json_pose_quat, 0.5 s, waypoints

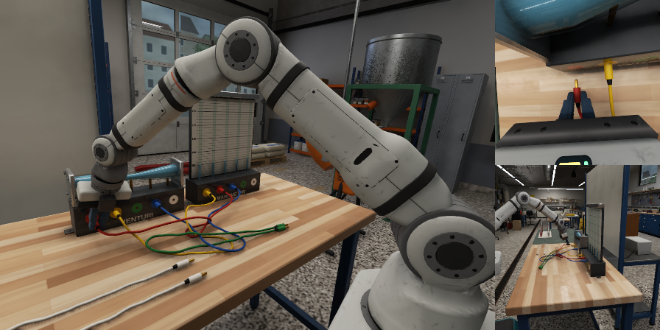R 747 198 905, 36 9 -93, -20 -97 -17, 12. Camera 93 450 1237, 57 -78 -25, -80 -60 6
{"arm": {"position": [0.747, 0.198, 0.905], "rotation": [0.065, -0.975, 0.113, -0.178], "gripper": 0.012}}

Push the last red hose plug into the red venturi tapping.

{"arm": {"position": [0.781, 0.192, 0.905], "rotation": [0.066, -0.975, 0.114, -0.179], "gripper": 0.000}}
